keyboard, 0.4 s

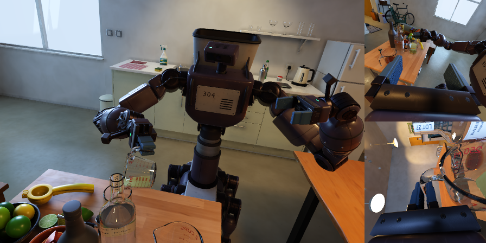R -67 343 534, 43 4 -90, -12 99 -2, 9. L 348 223 627, -99 14 -5, -6 -5 100, 94. Camera 602, 4 42 91, 100 -9 0

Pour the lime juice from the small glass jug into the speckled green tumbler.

R> a21 r8 s4 i1 l8 x9
